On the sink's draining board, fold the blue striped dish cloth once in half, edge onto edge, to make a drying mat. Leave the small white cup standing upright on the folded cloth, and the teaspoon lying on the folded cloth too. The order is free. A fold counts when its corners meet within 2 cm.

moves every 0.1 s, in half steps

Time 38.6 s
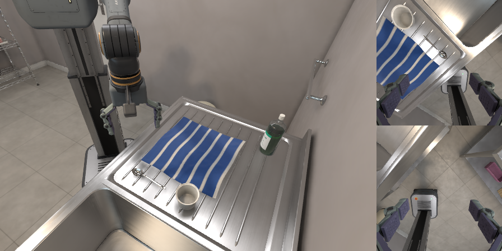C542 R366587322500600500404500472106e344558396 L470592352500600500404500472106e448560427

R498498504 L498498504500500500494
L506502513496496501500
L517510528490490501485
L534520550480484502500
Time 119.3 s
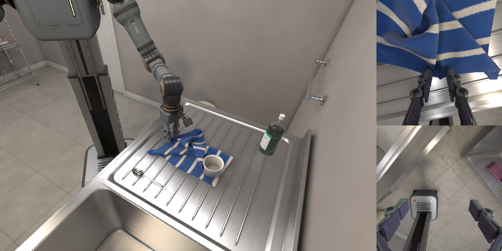C542 R366598322500600500404500472106e344569396 L492643398500600500431500428028e466598475

L499504501501500501490
L499504501501500501490
hold
L500504503500500500500
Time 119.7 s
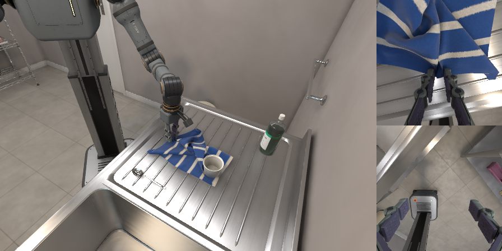C542 R366598322500600500404500472106e344569396 L492644398500600500431500428018e466598474

hold
hold
hold
hold
hold
hold
hold
hold
L499506501
hold
L500504503
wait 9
L499506501
hold
L499504501
hold
hold
hold
hold
hold
hold
hold
hold
L500506503
hold
L500504503
hold
hold
hold
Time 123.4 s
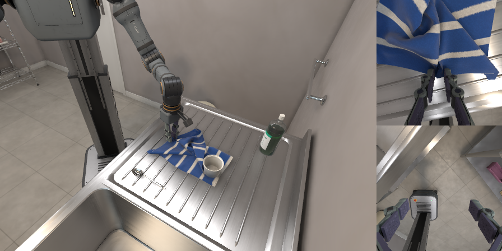C542 R366598322500600500404500472106e344569395 L492644398500600500431500428018e466598475

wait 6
L500506503
hold
L500504503
L500504503500500500495
hold
hold
L497504503
hold
hold
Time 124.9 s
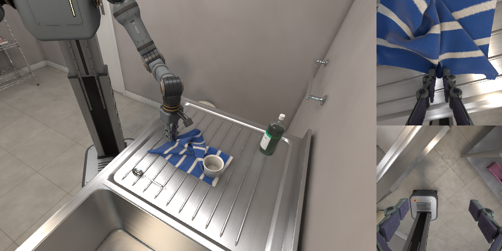C542 R366598322500600500404500472106e344569396 L492644398500600500431500428013e466598475

hold
hold
hold
hold
L500506503
hold
L498504504
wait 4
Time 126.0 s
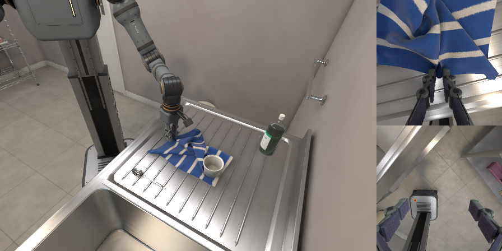C542 R366598322500600500404500472106e344569396 L492644398500600500431500428013e466598475

hold
hold
hold
hold
L499506501
hold
L499504501
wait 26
L498504504500500500495
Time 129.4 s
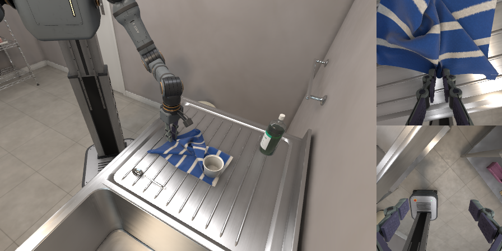C542 R366598322500600500404500472106e344569396 L492644398500600500431500428013e466598475

hold
hold
L499504501
L499504501501500501495
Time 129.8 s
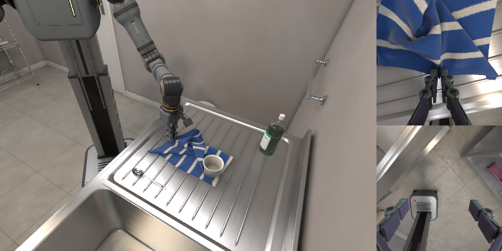C542 R366598322500600500404500472106e344569396 L492644398500600500431500428004e466599475

hold
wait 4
L500506503
hold
hold
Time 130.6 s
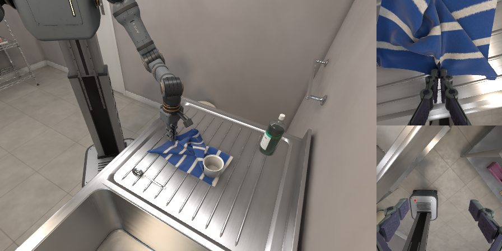C542 R366598322500600500404500472106e344569396 L492644398500600500431500428003e466598474

L500484500497500497500
L500468500496500496500
L500448500493500493500
L500438500493500493500
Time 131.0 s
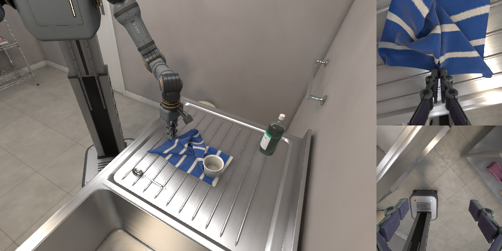C542 R366599322500600500404500472106e344569396 L492639398502600498431500428003e466598475

L500434503492500491500
L498434504492500491500
L497438508490500492500
L495440512492500494500
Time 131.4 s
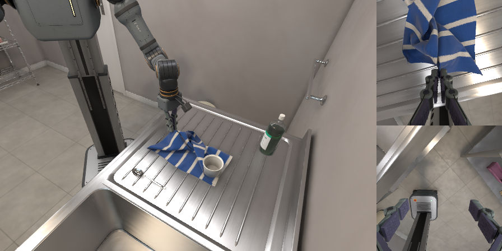C542 R366598322500600500404500472106e344569396 L492629398507600493431500428003e469597477

L490446519492500494500
L489450523493500493500
L486456526493500493500
L487462528495500494500
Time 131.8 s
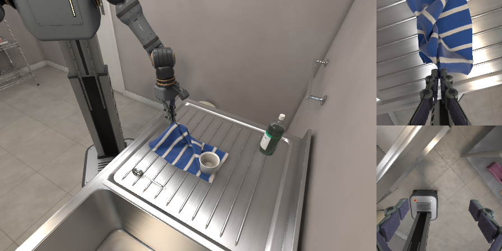C542 R366598322500600500404500472106e344569396 L490622401511599489431500428003e473595482

L489474521496500496500
hold
hold
L497496503
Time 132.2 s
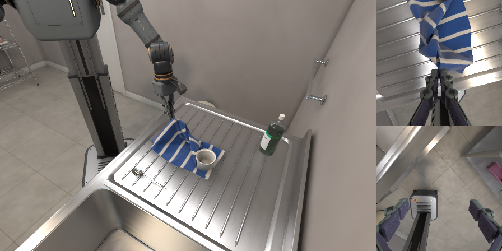C542 R366598322500600500404500472106e344569396 L490620403512598488431500428003e475594485

hold
hold
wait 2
L492510500501502501500
L483520496503502503500
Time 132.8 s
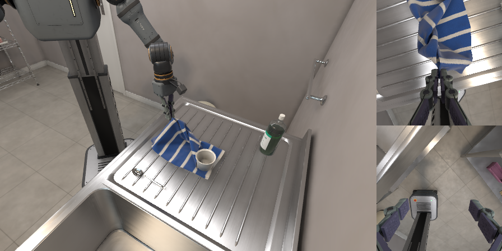C542 R366598322500600500404500472106e344569396 L489620403512599488430500428003e474594485

L475530493504502504500
L472532493505502506500
R497498503 L472534493505502506500
L475534496505502506500
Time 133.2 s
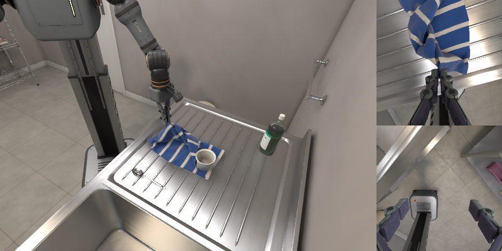C542 R366598322500600500404500472106e344569396 L485626402509599491430500429003e469598482

L477534499504502504500
L479534500504504504500
L481532503504504504500
L483528502504502504500
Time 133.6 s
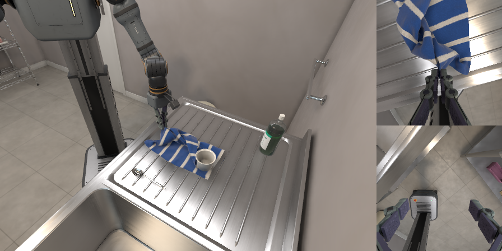C542 R366598322500600500404500472106e344569396 L482631401506600493428500430003e464601481

L489520502
hold
hold
hold
hold
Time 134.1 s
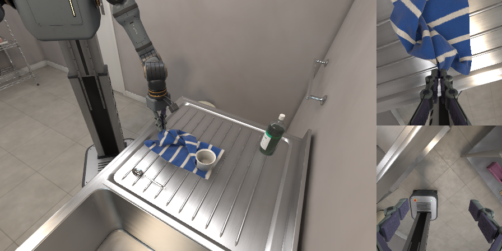C542 R366598322500600500404500472106e344569396 L481633401505600494428500430003e462601481

hold
L501506510
L503516519501502501500
L504524526
L506526527
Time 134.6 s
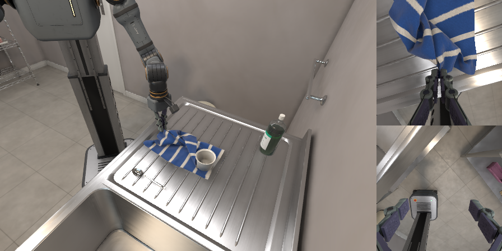C542 R366598322500600500404500472106e344569396 L482636404505600495428500431003e463601483

L506526524500500500500
L504526523
L505526517
L503524516500500500510
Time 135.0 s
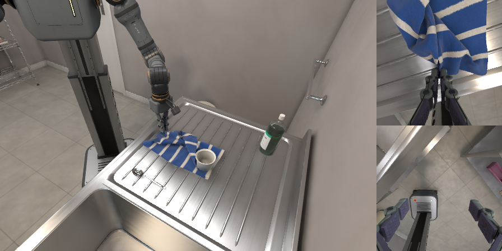C542 R366598322500600500404500472106e344569396 L483641407505600495428500431003e464601488

L502516511500500500507
hold
hold
L499498501500500500510
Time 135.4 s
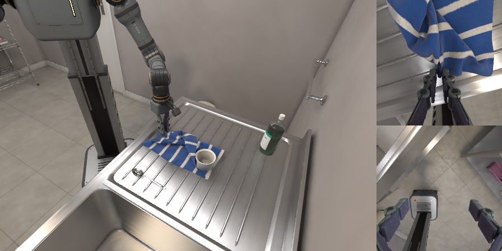C542 R366598322500600500404500472106e344569396 L483642408504600495428500431010e464601489

L499498501
hold
hold
hold
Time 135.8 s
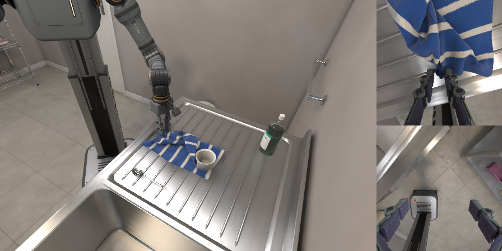C542 R366598322500600500404500472106e344569396 L483642408504600495428500431020e464601489

hold
L499496501500500500508
hold
hold
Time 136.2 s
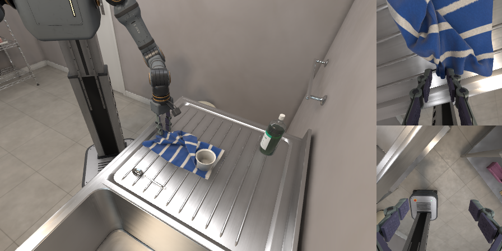C542 R366598322500600500404500472106e344569396 L483642408504600495428500431028e464601489

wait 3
L500494503
L500476503
L500454503
L500438500499506499503
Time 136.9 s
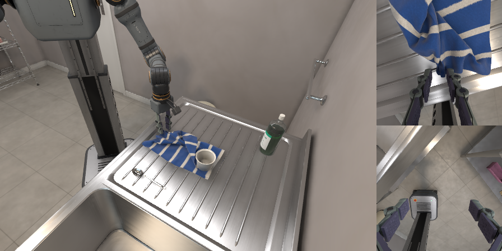C542 R366598322500600500404500472106e344569396 L483640408504600495428500431028e466600489

L500432497499512499500
L502442493497520497500
L506456489499526496500
L505472488499532496500
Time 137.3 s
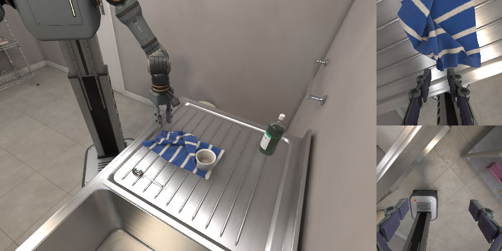C542 R366598322500600500404500472106e344569396 L484631407505600494422500437031e469598487

L506480486499534496500
L506486486496536496500
L508488488496536496500
L509490486496536496500
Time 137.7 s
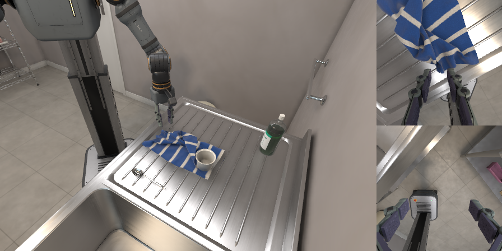C542 R366598322500600500404500472106e344569396 L485628404506600492413501451031e470598486

L509492486496536496503
L508494485496538496500
L508494485497538494500
L506494486497538494500
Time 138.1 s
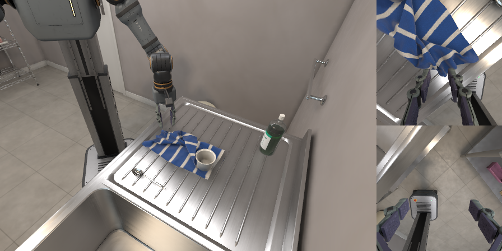C542 R366598322500600500404500472106e344569396 L486627402506599489404503472034e471597484

L506494486497538494500
L506496486496538496500
L508496485496538496500
L508496485496538496500
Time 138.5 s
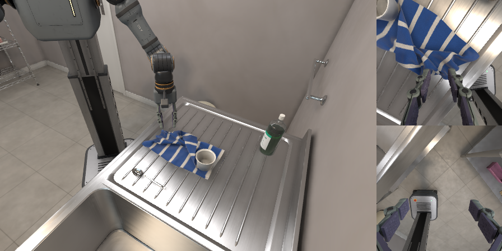C542 R366598322500600500404500472106e344569396 L488627399506599486401505490034e471597483

L508494485496538496503
L506494486496538496500
L506494486497538494500
L506494486497538494500
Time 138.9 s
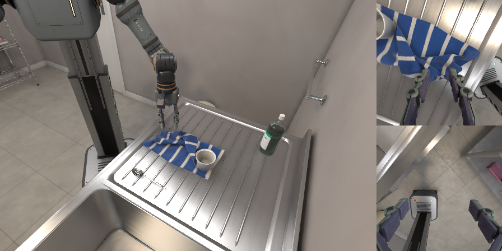C542 R366598322500600500404500472106e344569396 L489626396505598483401507513037e472596482

L508494485496538496500
L508494485496538496500
L508494485496538496500
L506496486496538496500
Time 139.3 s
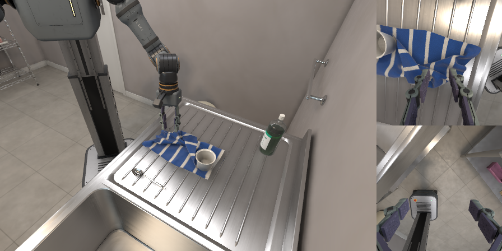C542 R366598322500600500404500472106e344569396 L491626394504598480406510533037e473595481

L506496486497536494500
L506494486497536494500
L506494486496536496503
L506494486496536496500
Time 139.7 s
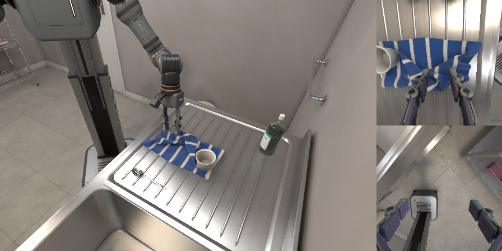C542 R366598322500600500404500472106e344569396 L492625391502598478415513551037e473595479

L505496488496534496500
L506496489496530496500
L505496490497526497500
L503494492497524497500
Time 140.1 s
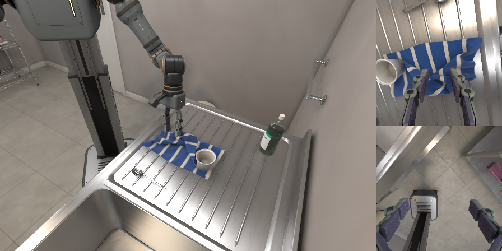C542 R366598322500600500404500472106e344569396 L493625389500597476425516564040e474594478

L502494493497522497500
L502496496500516497500
hold
hold
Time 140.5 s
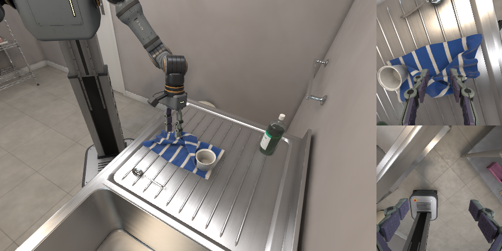C542 R366598322500600500404500472106e344569396 L494625388499597476432517571040e474594477

hold
hold
L496502501500508500500
L494508503503516503500
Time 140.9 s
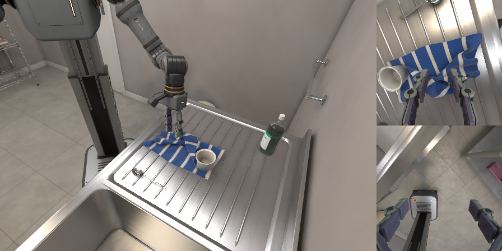C542 R366598322500600500404500472106e344569396 L494625388499597477434517573040e474594477

L491514502505524503500
L491518502507526505500
L490518504508530503500
L490520504508530503500
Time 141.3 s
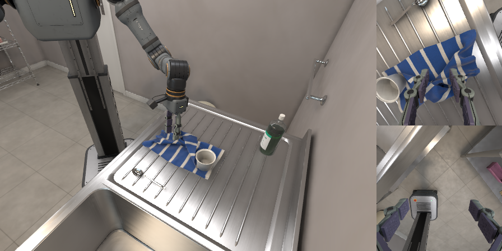C542 R366598322500600500404500472106e344569396 L492628388493598481445512582040e473594475

L490518504508530503500
L490518504508530503500
L490518504507530505500
L490520504508532503500
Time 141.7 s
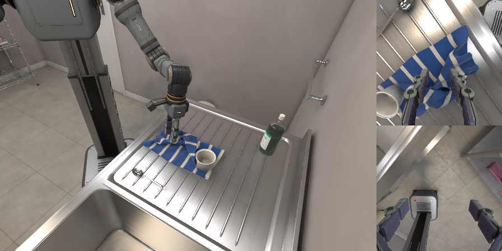C542 R366598322500600500404500472106e344569396 L491631388489598486457508590040e471594471

L491520502508530503500
L490520504508530503500
L490520504507526505500
L491522502505524503500
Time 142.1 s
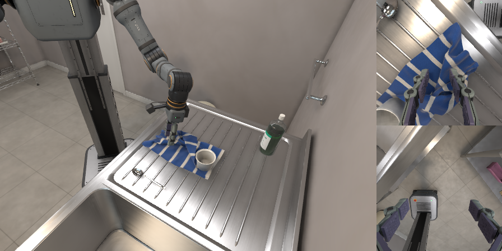C542 R366598322500600500404500472106e344569396 L490635388484599493474502596040e470594467

L491526502505520503500
L494532503504516502500
L497532503503512500500
L497532503
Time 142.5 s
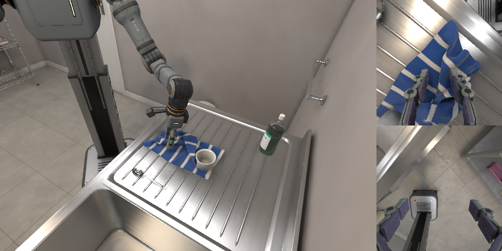C542 R366598322500600500404500472106e344569396 L489640388483598497482500598040e468594465

L497522503
hold
hold
hold
hold
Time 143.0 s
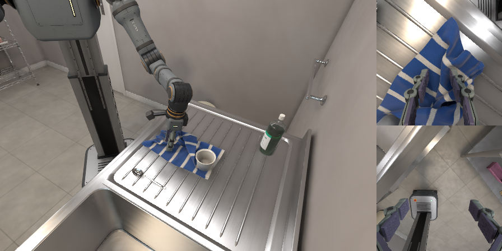C542 R366598322500600500404500472106e344569396 L489643389483598498483500599040e467595465

L499498501
L499502501
L499504501
L499506501
L499506501
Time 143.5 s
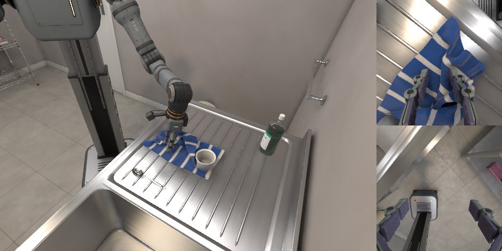C542 R366598322500600500404500472106e344569396 L489643388483599497483500599040e467595465

hold
hold
hold
hold
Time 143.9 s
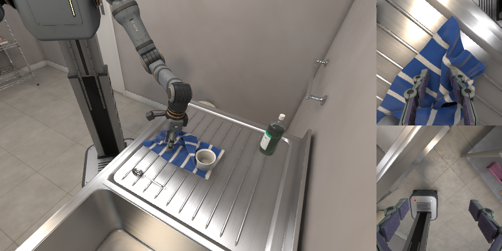C542 R366598322500600500404500472106e344569396 L489643388483599497483500599040e467595465

hold
hold
L500504503501500501500
L500504503504500502500
L498504504504500502505
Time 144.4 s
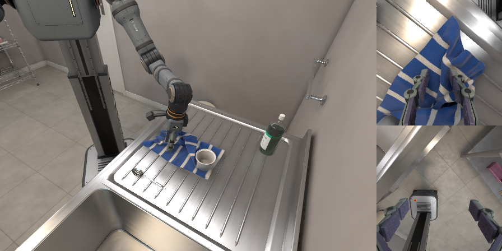C542 R366598322500600500404500472106e344569396 L489643388483598498483499599040e467594464

L497506505
L497506508503500500510
L498506510
L497504511501500501504
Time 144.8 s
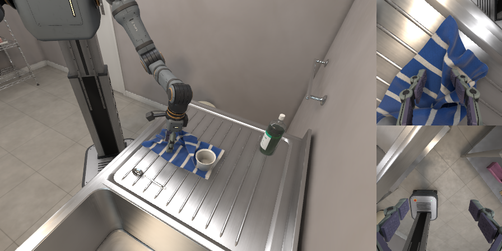C542 R366598322500600500404500472106e344569396 L489644389483599499483498599050e467595464

L497506511
L497504511500498500504
L497506511
L497504511500500500504
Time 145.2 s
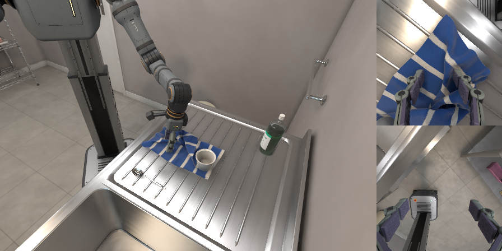C542 R366598322500600500404500472106e344569396 L489644390483598498483499598061e467595466

L497506511
L498506510501500501504
L497508511
L498506510501500501503
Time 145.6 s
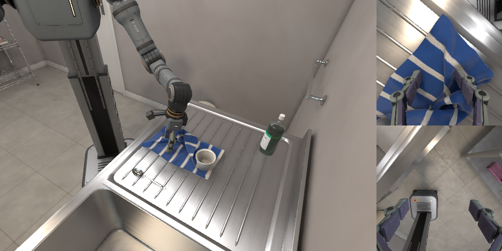C542 R366598322500600500404500472106e344569396 L489644391483598498483499599068e467595467

L497506511
L498504510
L497506508
hold
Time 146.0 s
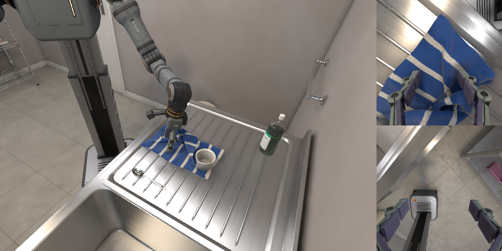C542 R366598322500600500404500472106e344569396 L489645392482598498483499599072e467596468

hold
L497508505503500500500
hold
hold
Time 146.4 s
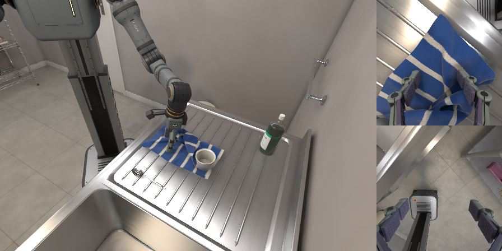C542 R366598322500600500404500472106e344569396 L489645392483598498483499599072e467596468

hold
hold
L498508507503500500504
L497508508
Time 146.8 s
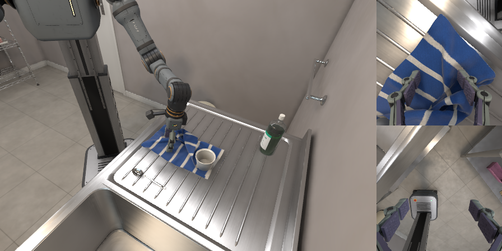C542 R366598322500600500404500472106e344569396 L489645392483599498483499599072e467596468

L497510511503500500508
L497508511
L497506511501500501504
L495508512
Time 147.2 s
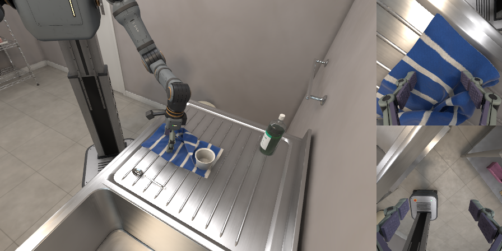C542 R366598322500600500404500472106e344569396 L488646393483599498483499599086e467596469

hold
L497506508
hold
hold
hold
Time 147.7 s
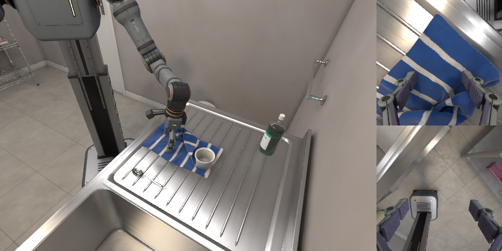C542 R366598322500600500404500472106e344569396 L488646393483599498483499599086e467596470

hold
L498480504501500501497
L500460506501500501492
L502436509501504501500
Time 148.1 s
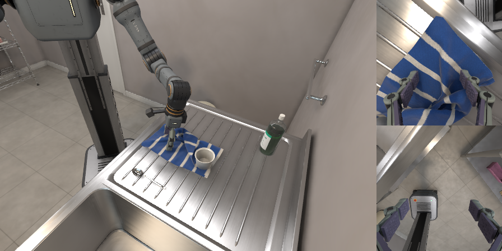C542 R366599322500600500404500472106e344569396 L488643394483598498483499599079e468596470

L505422512500508500496
L510428520500518500500
L513446523500520500500
L510470518501516501500
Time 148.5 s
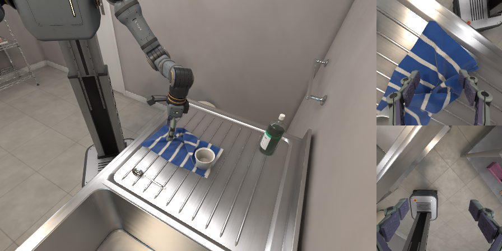C542 R366598322500600500404500472106e344569396 L490633396483598499491499600074e472594472

hold
hold
hold
L500496506499492499497
